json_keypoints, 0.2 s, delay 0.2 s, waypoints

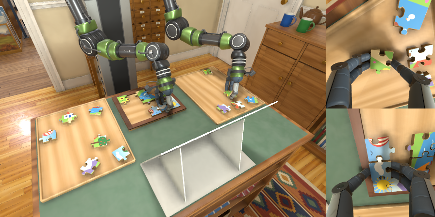R 523 24 35, -2 -1 -100, -100 1 2, 44, tips 0 -31 146, 12 30 146, -12 30 147. L 579 374 22, 0 1 -100, 85 -53 -1, 46, tips 0 32 145, 12 -31 146, -12 -31 146. Base. Camera 1061 -284 585, -64 36 -68, 48 88 2
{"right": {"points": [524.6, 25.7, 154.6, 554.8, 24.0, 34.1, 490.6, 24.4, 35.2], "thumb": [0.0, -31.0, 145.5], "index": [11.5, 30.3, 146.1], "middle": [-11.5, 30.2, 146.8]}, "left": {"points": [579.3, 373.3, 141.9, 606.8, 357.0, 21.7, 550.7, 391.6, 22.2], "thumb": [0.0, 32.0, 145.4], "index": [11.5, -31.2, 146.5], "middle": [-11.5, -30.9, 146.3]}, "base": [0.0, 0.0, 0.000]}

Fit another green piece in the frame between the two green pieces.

{"right": {"points": [523.7, 24.6, 153.8, 558.9, 23.7, 33.7, 487.6, 24.1, 34.0], "thumb": [0.0, -34.5, 145.5], "index": [11.5, 33.6, 146.1], "middle": [-11.5, 33.5, 146.8]}, "left": {"points": [580.0, 373.0, 141.0, 599.0, 361.9, 20.7, 558.7, 387.1, 21.4], "thumb": [0.0, 27.0, 145.4], "index": [11.5, -26.2, 146.5], "middle": [-11.5, -25.9, 146.3]}, "base": [-0.1, 0.0, 0.000]}
